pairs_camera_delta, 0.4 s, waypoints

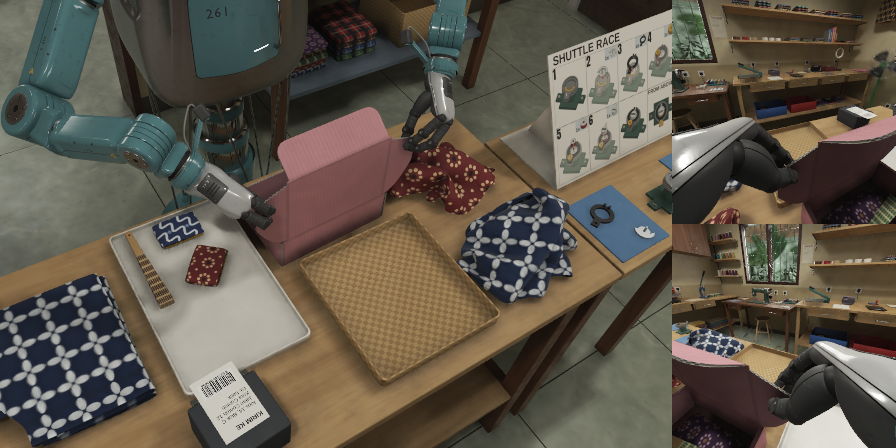R -122 -27 1080, 46 22 86, 62 62 -48, 10, tips 16 32 124, 21 57 125, 4 57 125. L 138 -156 1211, -60 73 34, -51 -67 54, 0, tips 16 -38 125, 21 -53 126, 4 -53 125. Base. Camera 1012, 7 -64 -76

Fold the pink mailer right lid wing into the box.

R: position x=-5 y=-7 z=+6 rotation rx=+0.7 ry=+5.6 rz=+7.3 grip=-10 thumb thumb_x=-1 thumb_y=+6 thumb_z=+0 index index_x=+0 index_y=-6 index_z=+0 middle middle_x=+0 middle_y=-6 middle_z=+0 | L: position x=-9 y=-5 z=+5 rotation rx=+1.6 ry=-7.0 rz=-6.2 thumb thumb_x=+1 thumb_y=-16 thumb_z=-6 index index_x=-1 index_y=+13 index_z=-5 middle middle_x=+0 middle_y=+3 middle_z=-2 | base forward=+0 left=+0 turn_left=+0.0
